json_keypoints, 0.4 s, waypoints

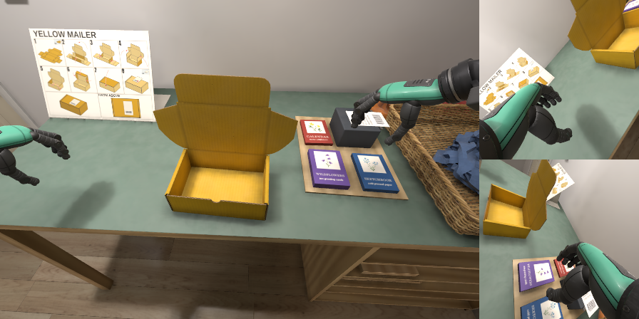R 502 -299 1010, 6 7 -100, 70 71 9, 60, tips 15 9 124, 21 85 125, 4 84 125, -12 85 122, -28 87 109. L 441 422 960, 13 -6 -99, -89 44 -15, 60, tips 15 -9 124, 21 -84 125, 4 -84 125, -13 -85 121, -27 -87 109. Base. Head 0 41. Camera 129 -3 1319, 68 0 -73, 0 -100 0
{"right": {"points": [495.3, -308.3, 1129.5, 474.0, -328.1, 1006.4, 530.0, -270.9, 1013.7], "thumb": [14.9, 9.1, 124.1], "index": [21.4, 84.6, 125.2], "middle": [3.7, 84.3, 124.7], "ring": [-12.3, 84.5, 121.9], "little": [-27.7, 87.0, 108.8]}, "left": {"points": [424.7, 428.9, 1078.9, 405.5, 439.1, 954.4, 476.1, 404.2, 966.1], "thumb": [15.3, -9.3, 124.4], "index": [20.9, -83.8, 125.3], "middle": [4.2, -84.1, 125.1], "ring": [-12.6, -84.9, 121.4], "little": [-27.2, -86.6, 109.1]}, "base": [0.0, 0.0, 0.000], "head": [0.000, 0.721]}

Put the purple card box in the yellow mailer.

{"right": {"points": [493.9, -305.4, 1131.0, 472.8, -325.5, 1007.9, 528.7, -268.3, 1015.2], "thumb": [15.2, 8.8, 124.1], "index": [21.4, 84.8, 125.2], "middle": [3.7, 84.4, 124.8], "ring": [-12.2, 84.4, 121.5], "little": [-27.8, 87.1, 108.8]}, "left": {"points": [423.4, 431.8, 1078.3, 404.2, 441.6, 953.7, 475.0, 406.6, 965.6], "thumb": [15.4, -9.3, 124.4], "middle": [4.1, -84.8, 125.2], "ring": [-12.6, -85.3, 121.4], "little": [-27.6, -86.9, 109.2]}, "base": [19.6, -29.9, 0.010]}
